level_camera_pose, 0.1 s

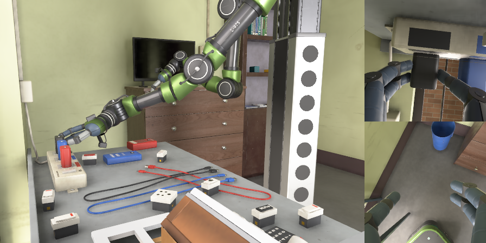R -142 100 1602, -44 87 21, 52 6 85, 82, tips 0 -50 145, 12 49 146, -12 49 146. L -394 214 916, -82 37 -43, 47 2 -88, 35, tips 0 25 143, 12 -27 145, -12 -27 146. Base. Camera 1003, 0 16 99, 100 0 0
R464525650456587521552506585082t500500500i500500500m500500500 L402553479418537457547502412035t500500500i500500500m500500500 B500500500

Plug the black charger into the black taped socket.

L402553479418538457548502412020t500458475i500536485m500537484
